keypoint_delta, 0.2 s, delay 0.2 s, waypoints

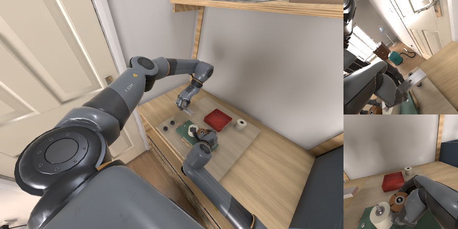R 167 531 347, -17 69 70, 97 0 24, 47, tips 16 12 123, 26 74 125, 6 77 125, -13 40 59. L 69 465 499, -3 100 -3, 78 4 62, 22, tips 17 -27 123, 25 -66 125, 6 -66 125, -14 -43 56. Base. Camera 639, 0 74 68, 100 0 0

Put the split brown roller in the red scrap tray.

R507432509516501504489500497t504533493i498481495m500482495r500501498 L501500499487499491510500509t502475492i499513496m500512495r500500500 B500500500
